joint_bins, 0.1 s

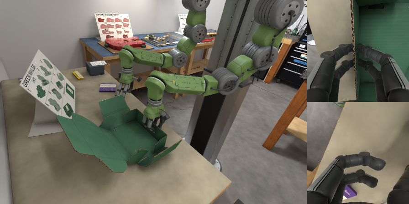R joints 16 -13 31 85 134 128 84, 419 -297 51, 0 0 -100, 83 55 0, 60, tips 18 26 95, 18 102 129, -18 104 128, -18 22 98. L joints -24 -2 37 63 43 -123 -113, 462 28 48, -3 0 -100, 100 1 -3, 0, tips 18 3 145, 18 -8 146, -18 -7 145, -18 5 145. Torso joints 798. Base. Camera 869 490 611, -54 -63 -56, -80 59 9

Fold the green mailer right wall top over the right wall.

123 125 134 131 121 138 126 131 128 128 128 128 129 127 128 127 129 128 128 128 128 128 128 128 128 128 128 0 128 128 128 128 128 128 128 128 128 128 128 128 128 128 128 128
